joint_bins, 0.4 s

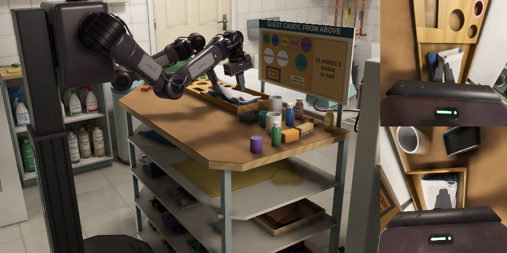R joints 43 -7 -15 69 10 -101 -85, 666 -98 102, 21 0 -98, -98 0 -21, 0. L joints 33 -2 -16 83 3 -91 -76, 658 107 92, 41 0 -91, 91 0 41, 4. Torso joints 752. Base. Camera -285 -1427 528, 44 83 -34, 88 -48 -4

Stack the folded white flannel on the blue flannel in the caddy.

128 128 128 128 128 128 128 0 112 137 121 148 130 142 133 3 128 128 128 128
